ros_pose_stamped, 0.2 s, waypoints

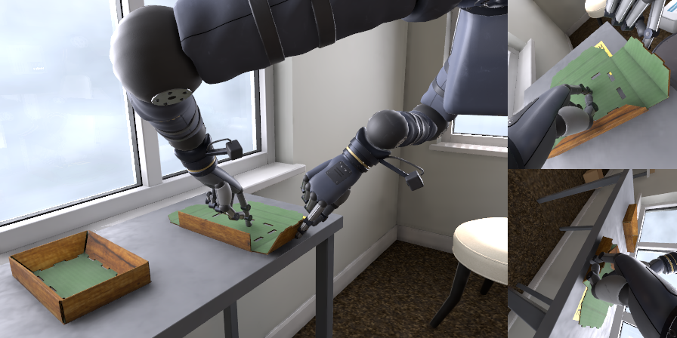R 360 -1 817, 54 -30 -78, 29 94 -16, 0, tips 33 78 95, 32 110 121, 5 40 64, -10 37 59, -22 38 55. L 506 118 801, 0 17 -99, 2 99 17, 0, tips 33 -78 95, 28 -113 121, 5 -40 64, -10 -37 59, -22 -38 54. Camera 18 675 1115, 57 -78 -25, -81 -58 -4
right_pose: {position: {x: 0.3603, y: -0.0014, z: 0.8167}, orientation: {x: 0.114, y: 0.937, z: -0.125, w: 0.306}}
right_gripper: {position: 0.0000}
right_thumb: {thumb_x: 0.0330, thumb_y: 0.0782, thumb_z: 0.0945}
right_index: {index_x: 0.0322, index_y: 0.1095, index_z: 0.1213}
right_middle: {middle_x: 0.0052, middle_y: 0.0405, middle_z: 0.0638}
right_ring: {ring_x: -0.0097, ring_y: 0.0375, ring_z: 0.0586}
right_little: {little_x: -0.0221, little_y: 0.0375, little_z: 0.0547}
left_pose: {position: {x: 0.5058, y: 0.1179, z: 0.8011}, orientation: {x: -0.009, y: -0.996, z: -0.085, w: 0.001}}
left_gripper: {position: 0.0000}
left_thumb: {thumb_x: 0.0327, thumb_y: -0.0783, thumb_z: 0.0945}
left_index: {index_x: 0.0280, index_y: -0.1130, index_z: 0.1207}
left_middle: {middle_x: 0.0053, middle_y: -0.0401, middle_z: 0.0642}
left_ring: {ring_x: -0.0099, ring_y: -0.0372, ring_z: 0.0586}
left_little: {little_x: -0.0222, little_y: -0.0376, little_z: 0.0544}

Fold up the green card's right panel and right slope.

right_pose: {position: {x: 0.3773, y: -0.0034, z: 0.8292}, orientation: {x: 0.125, y: 0.933, z: -0.128, w: 0.314}}
right_thumb: {thumb_x: 0.0330, thumb_y: 0.0784, thumb_z: 0.0952}
right_index: {index_x: 0.0280, index_y: 0.1099, index_z: 0.1215}
right_middle: {middle_x: 0.0052, middle_y: 0.0401, middle_z: 0.0644}
right_ring: {ring_x: -0.0100, ring_y: 0.0381, ring_z: 0.0584}
right_little: {little_x: -0.0219, little_y: 0.0372, little_z: 0.0550}
left_pose: {position: {x: 0.5007, y: 0.1228, z: 0.7833}, orientation: {x: -0.003, y: -0.992, z: -0.123, w: 0.006}}
left_thumb: {thumb_x: 0.0328, thumb_y: -0.0774, thumb_z: 0.0943}
left_index: {index_x: 0.0220, index_y: -0.1046, index_z: 0.1238}
left_middle: {middle_x: 0.0053, middle_y: -0.0403, middle_z: 0.0644}
left_ring: {ring_x: -0.0100, ring_y: -0.0375, ring_z: 0.0583}
left_little: {little_x: -0.0218, little_y: -0.0378, little_z: 0.0550}
